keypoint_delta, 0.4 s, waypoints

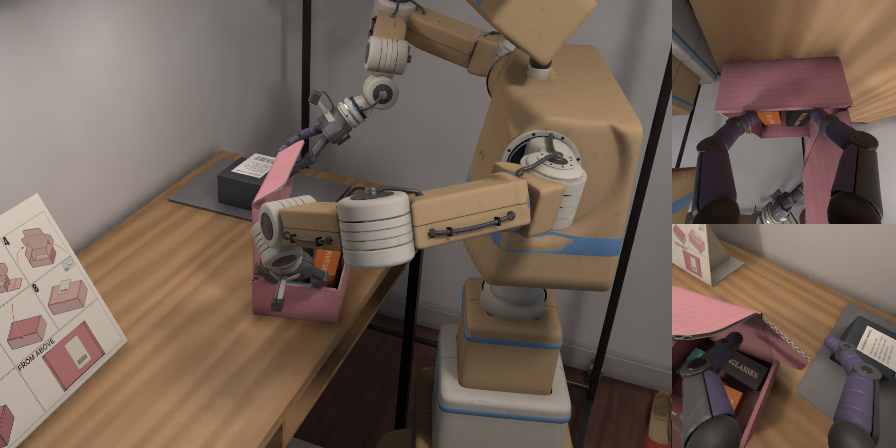R -78 696 1489, -79 59 -17, -19 3 98, 97, tips 0 -57 146, 0 57 147. L -49 809 1220, 9 74 67, -99 -1 14, 62, tips 0 40 146, 0 -38 146. Base. Camera 897, 2 49 87, 100 -3 0

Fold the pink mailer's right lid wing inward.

R495501451475501535520502539t500500500i500500500 L500505499505501498496500499t500501501i500502500 B500500500
